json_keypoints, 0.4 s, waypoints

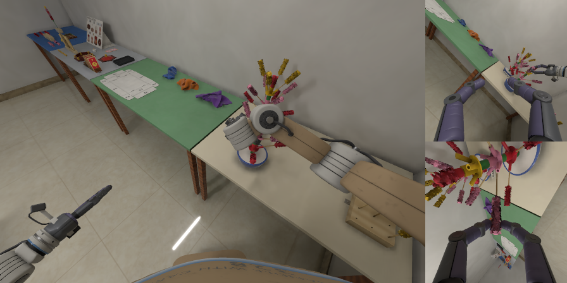R 551 -139 326, 77 -15 -61, -42 60 -68, 14, tips 0 -16 146, 0 15 146. L 347 313 273, 83 -53 -16, -28 -65 71, 41, tips 0 29 146, 0 -29 147. Base. Head -6 49. Camera 92 -7 764, 66 -7 -75, -10 -99 0
{"right": {"points": [457.8, -121.4, 399.3, 558.0, -149.5, 337.1, 543.6, -128.8, 314.0], "thumb": [0.0, -15.9, 145.8], "index": [0.0, 14.9, 145.6]}, "left": {"points": [247.3, 376.6, 291.9, 339.0, 293.3, 294.3, 356.0, 333.3, 251.0], "thumb": [0.0, 29.3, 146.4], "index": [0.0, -28.7, 146.9]}, "base": [0.0, 0.0, 0.000], "head": [-0.100, 0.849]}

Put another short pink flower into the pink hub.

{"right": {"points": [460.3, -124.6, 398.3, 556.6, -147.8, 329.8, 547.9, -135.4, 316.4], "thumb": [0.0, -8.7, 143.4], "index": [0.0, 4.9, 141.8]}, "left": {"points": [247.2, 376.7, 291.8, 338.9, 293.5, 294.1, 355.8, 333.4, 251.1], "index": [0.0, -28.6, 147.0]}, "base": [-0.2, 0.0, 0.000], "head": [-0.102, 0.850]}
